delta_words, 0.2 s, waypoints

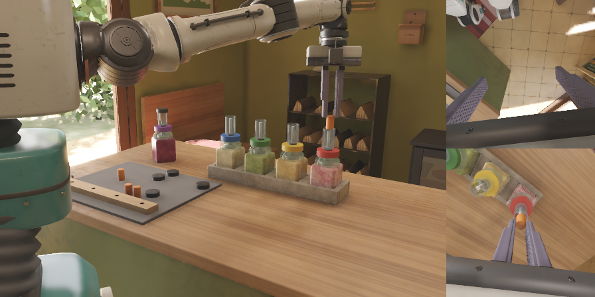R 274 210 1096, -1 99 -14, 100 0 -10, 18. L -668 150 840, 0 100 0, -94 0 -34, 128. Base. Camera 439, 0 27 96, 100 0 0

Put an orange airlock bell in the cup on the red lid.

R down 24 tipaway 0 close 7 L right 0 B500500500
